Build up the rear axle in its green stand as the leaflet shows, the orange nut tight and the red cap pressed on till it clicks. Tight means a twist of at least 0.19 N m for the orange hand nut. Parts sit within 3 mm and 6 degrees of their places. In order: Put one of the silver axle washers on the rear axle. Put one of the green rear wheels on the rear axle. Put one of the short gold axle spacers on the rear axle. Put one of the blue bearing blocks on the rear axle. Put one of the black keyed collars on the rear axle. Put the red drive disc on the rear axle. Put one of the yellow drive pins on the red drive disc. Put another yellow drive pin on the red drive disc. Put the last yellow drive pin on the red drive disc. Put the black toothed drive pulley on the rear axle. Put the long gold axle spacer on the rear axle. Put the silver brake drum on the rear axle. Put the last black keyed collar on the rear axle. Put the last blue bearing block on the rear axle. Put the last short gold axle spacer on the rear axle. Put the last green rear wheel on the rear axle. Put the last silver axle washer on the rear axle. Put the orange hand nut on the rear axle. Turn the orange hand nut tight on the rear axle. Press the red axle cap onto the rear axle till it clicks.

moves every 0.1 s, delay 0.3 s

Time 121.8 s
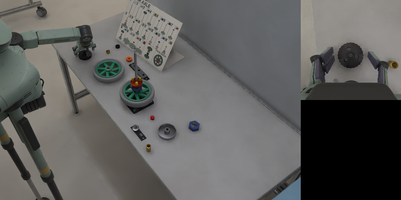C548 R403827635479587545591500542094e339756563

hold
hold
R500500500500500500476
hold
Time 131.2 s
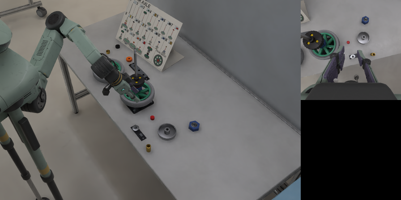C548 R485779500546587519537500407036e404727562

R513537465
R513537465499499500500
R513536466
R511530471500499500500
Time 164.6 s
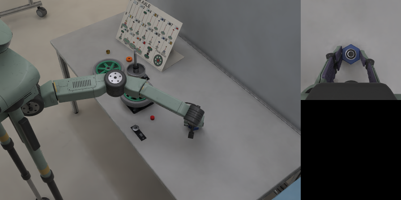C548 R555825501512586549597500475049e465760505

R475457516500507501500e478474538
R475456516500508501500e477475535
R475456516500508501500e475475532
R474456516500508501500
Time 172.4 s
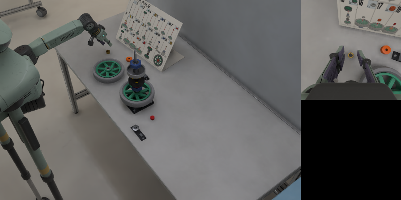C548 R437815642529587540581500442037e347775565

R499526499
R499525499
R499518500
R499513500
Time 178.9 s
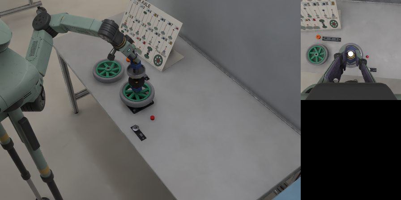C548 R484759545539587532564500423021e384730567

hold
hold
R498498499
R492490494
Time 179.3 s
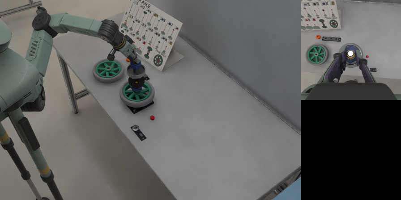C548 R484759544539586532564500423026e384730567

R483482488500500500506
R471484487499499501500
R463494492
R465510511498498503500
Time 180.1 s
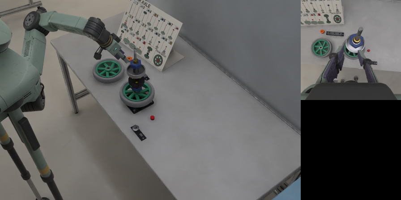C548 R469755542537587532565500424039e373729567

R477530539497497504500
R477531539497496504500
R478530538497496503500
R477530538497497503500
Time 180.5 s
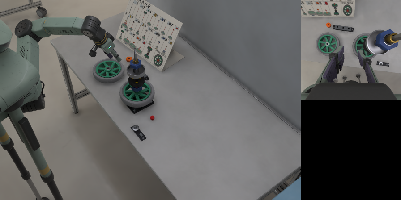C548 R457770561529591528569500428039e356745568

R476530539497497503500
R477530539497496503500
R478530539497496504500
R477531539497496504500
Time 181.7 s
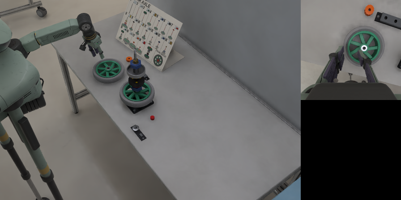C548 R429807608513598517579500438039e339765563

hold
R500512500
R500524500
R499530499
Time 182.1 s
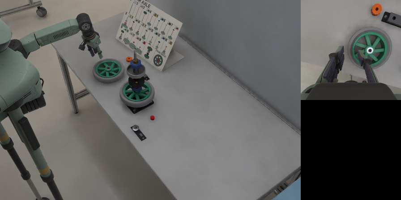C548 R427809611512598517579500439039e339765562

R499530499
R499525499500499500500
R500518500e499511498
R499510500e499510498
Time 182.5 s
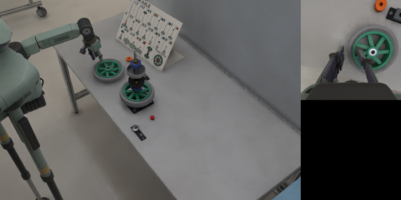C548 R427820610512598517579500439039e338771561

R500505500e499504499
Re500500500
hold
R500500500500500500478
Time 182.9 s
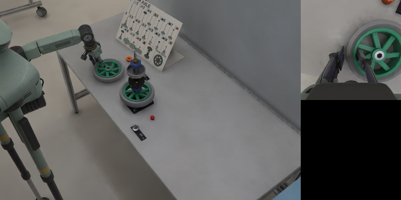C548 R426826610512598517580500440039e338774561

hold
hold
hold
hold
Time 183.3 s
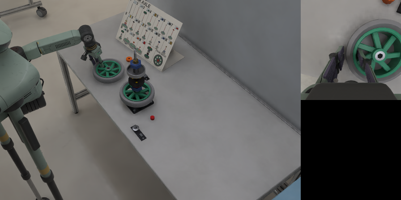C548 R427827610512598517580500440034e338775561

hold
hold
hold
R500498500
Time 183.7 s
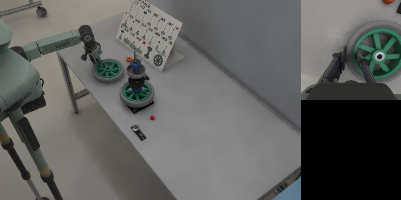C548 R427827610512598517580500440026e338775561

R500488499
R501476498500501500500
R504465495500502499500
R508458492499503499500
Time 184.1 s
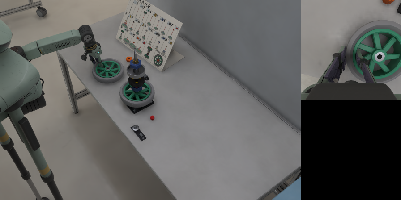C548 R427826610512598517580501440026e338774561

R511455490499504500500
R513453488500504500500e510478506
R513451487500505499500e510479506
R513450487499505499500
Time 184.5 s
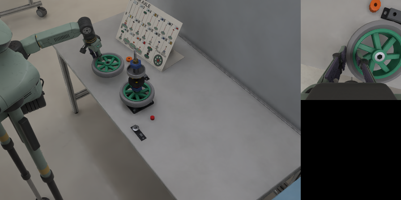C548 R430808607513598516577501436026e340764563

R513451488499505499500
R513451488500504500500
R512452487500504500500e512468501
R512451487499505499500e511461498
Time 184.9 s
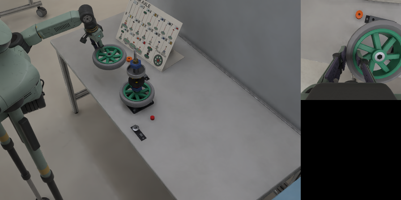C548 R435790602514598515573500431026e343757565

R513450487499505499500e513463497
R513451487500505500500
R514452486500505500500
R515454485500505499500
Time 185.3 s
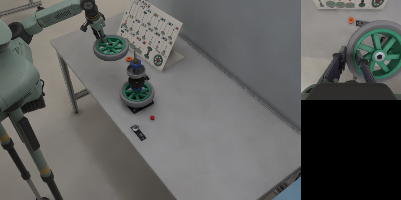C548 R440769597515598514568500426026e348742565

R518455482500505499500
R521457479499505499500
R525461475499505500500
R527468473500505500500
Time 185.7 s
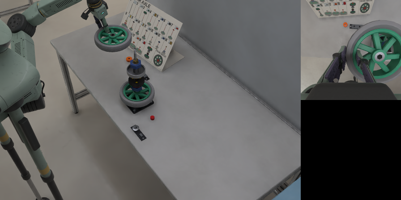C548 R446749591516598514562501421026e356730564

R531473469500506499500
R532480467500506499500
R534488465500506499500e532493497
R533495466499505500500e531498498
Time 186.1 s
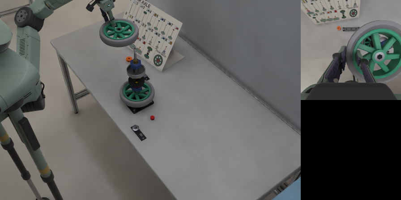C548 R459732578517598512554501416026e372718561

R527502473499504500500e524501499
R519505481
R509504490499501499500
R502501497
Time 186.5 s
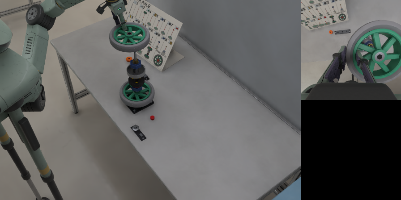C548 R473729564517598511548501412026e385716560

hold
hold
R500507500499499499500
R501514500499498499500
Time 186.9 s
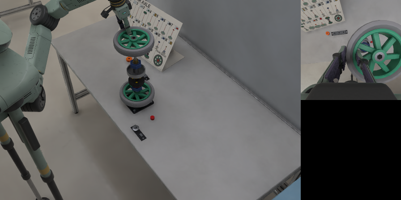C548 R475731562518598510547501412026e386716560

R500517501499498500500
R500515500
R500515500
R500517500
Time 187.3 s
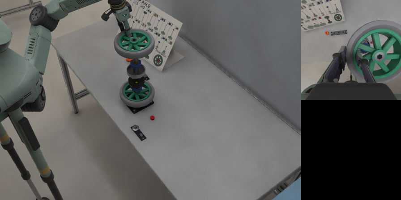C548 R476735562518598510549500413026e385718561

R500520500
R500519500
R499518500
R499516500
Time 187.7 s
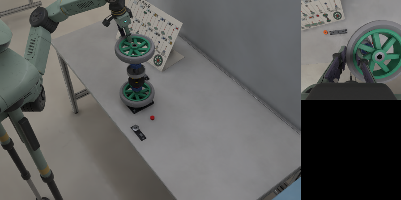C548 R476744562518598510549500413026e383722564

R500514500
R500513500
R500508500
hold
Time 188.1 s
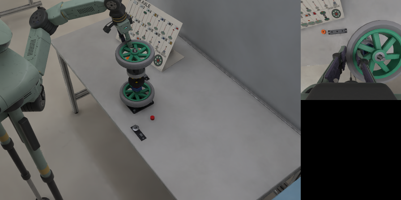C548 R476751562518598510549500413026e382726565

hold
R500500500500500500512
hold
hold
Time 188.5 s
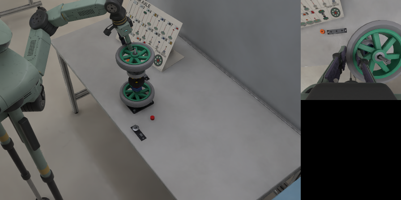C548 R476754562518598510549500413026e381728566

hold
hold
hold
R500492499
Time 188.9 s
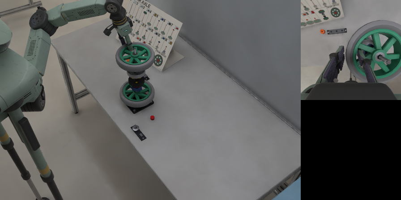C548 R476754562518598510549500413038e381728566

R500479499
R494473494501500500509
R484476483501501500500
R474484472500502499500
R468494464500503499500
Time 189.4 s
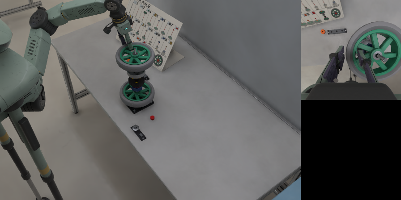C548 R476749562518598510549500413038e382725565

R467503460500503499500
R469510458500505499500
R474516458500507499500
R480523457501510498500
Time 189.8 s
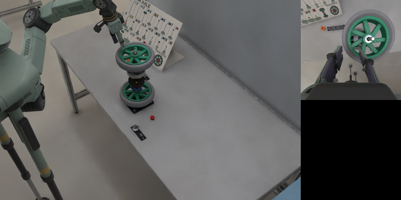C548 R464742549520597511546500411047e372723564

R490531458501512497500
R499537463500514496500
R508542468500515496500
R515544473500516495500e513525508
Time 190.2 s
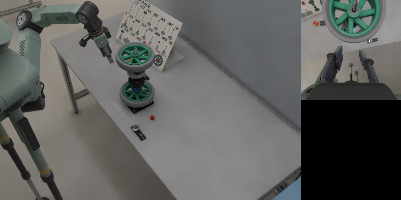C548 R455749533524597511538501407047e367726565

R519544477500516495500
R522545479500516495500
R524544481499515495500
R524544482499515494500
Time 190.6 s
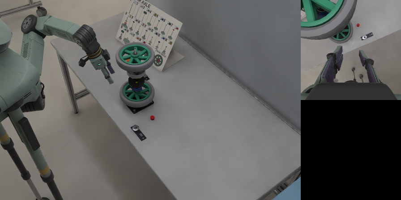C548 R459768517533594505514501401047e372738569

R524545482499516494500
R524544482499516494500
R524545482499515494500
R523544483499514495500
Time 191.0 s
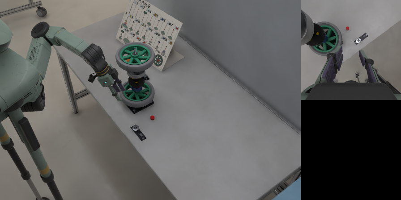C548 R469787509540592497492500400047e380751571

R521539484499513495500
R517531487499511496500
R511521491499508497500
hold
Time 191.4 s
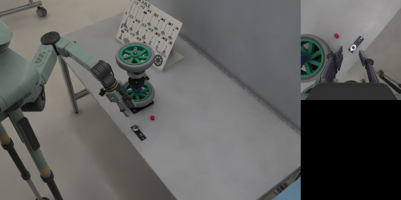C548 R479806502544588486470500405047e386765571

R501502500
hold
hold
hold
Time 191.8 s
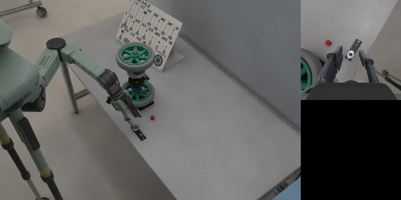C548 R483814499546587481461500408047e387769570

R500511500
R500521500e498515498
R500526500
R500524499
R500519499
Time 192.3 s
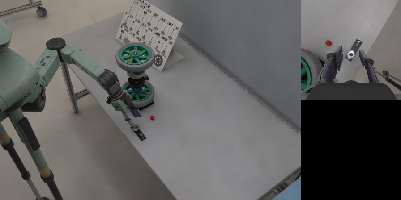C548 R483815499546587481461500408047e387770570

R500512500
R500506501
R500503500
hold
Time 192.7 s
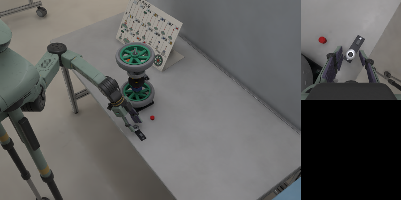C548 R483826499546587481461500408047e386776569

hold
R500500500500500500476
hold
hold
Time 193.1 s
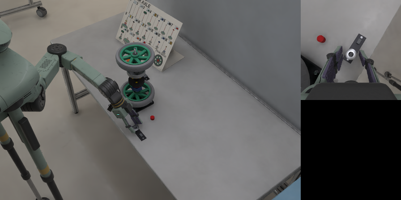C548 R483827499546587481461500408047e386777569

hold
hold
hold
hold
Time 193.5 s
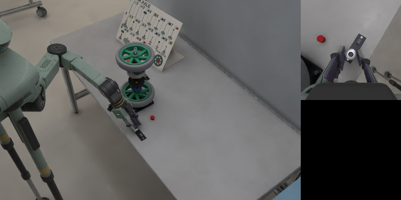C548 R483827499546587481461500408033e386777569

hold
R500498500
R500488500500499500500
R500475501500498500500
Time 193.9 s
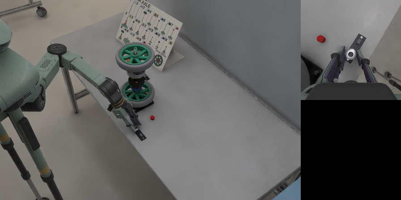C548 R483827499546587481461500408032e386777569

R500463503500496500500e503482503
R500455505500493500500e505479502
R500451506500491500500
R500449506500491500500
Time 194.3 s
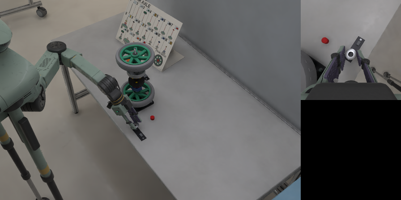C548 R483817500547587482465500406032e387771570

R500449506500491500500
R501447507500490500500
R501448507500490500500
R501449507500490500500e506471497
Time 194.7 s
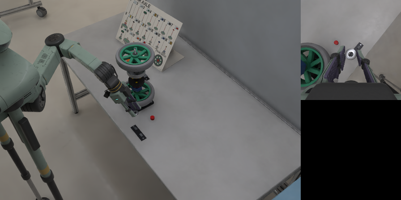C548 R483798502549587488476500403032e388762571

R501449507500491500500
R501448507500491500500
R500448507500490500500
R500449508500490500500
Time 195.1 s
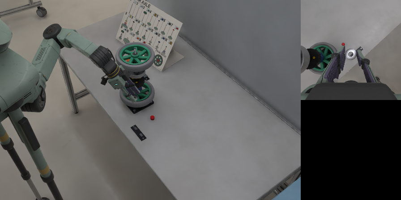C548 R483776505550586495490500400032e391748570

R501450513500489500500
R501452518500489500500
R501455525500488500500
R501461532500487500500
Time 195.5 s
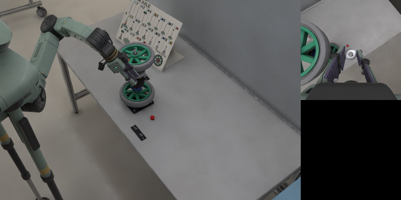C548 R483750509550587504507500400032e392730566

R501471541500487500500
R501481548500487500500
R501492549501488500500
R501500548501489499500
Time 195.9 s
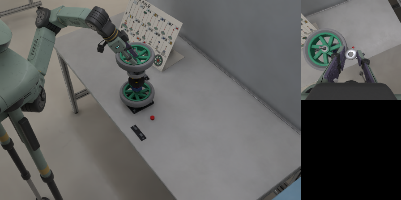C548 R483734520548587511523500403032e390722563

R500509535501493499500
R500513523501496500500
R500509511500498500500
R500503503500499500500
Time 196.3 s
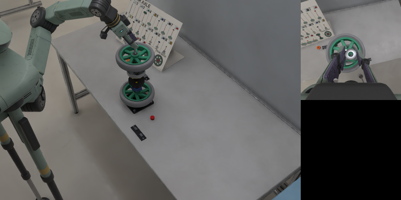C548 R483732541546587519539500408032e384722563

hold
hold
R501507499
R501514499
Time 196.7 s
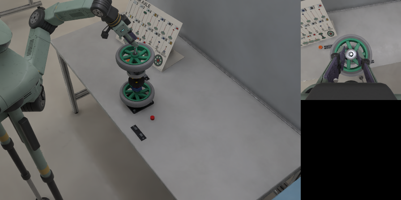C548 R483735545545587521542500409032e382724564

R501516500
R500514500
R500513500
R500515500e500511504
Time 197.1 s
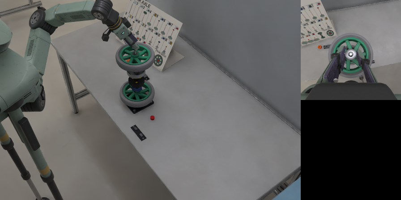C548 R484739545545587521541500409032e382725565

R500515500
R500513500
R500507500
hold
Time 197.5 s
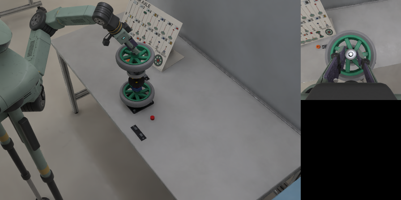C548 R484745545545587521541500409032e381729566

hold
hold
R500500500500500500512
hold
hold
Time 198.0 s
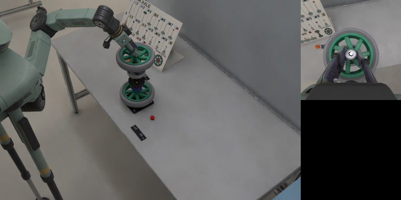C548 R484748545545587521542500409032e381731567

hold
hold
hold
R495495498
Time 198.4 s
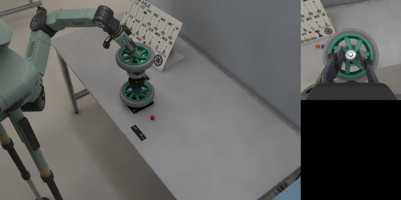C548 R484748545545587521542500409044e381731567

R486485494
R475479494500499500507
R467480499499497501500
R471487515498494503500
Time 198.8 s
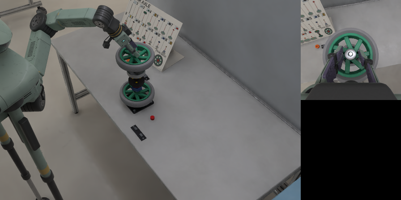C548 R482746544545587521541500409044e379730567

R485495536498490505500
R497502549497488506500
R501507553496487506500
R500512553496487506500
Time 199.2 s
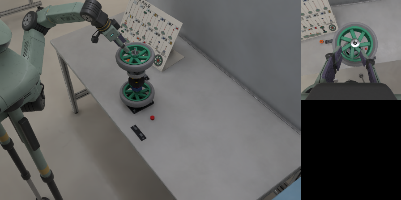C548 R470739547542588522547500412051e371727566

R500517551496486505500
R501523549496486505500
R501528546496486505500
R500533544496486505500
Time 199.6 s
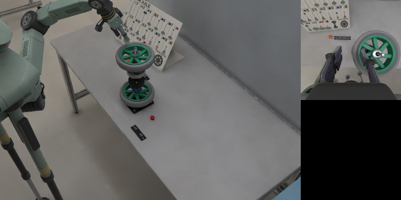C548 R470742570530593523563499423051e373728566

R500537540496486505500
R501540535496486504500
R501543531496487503500
R500545529496488503500e512523506
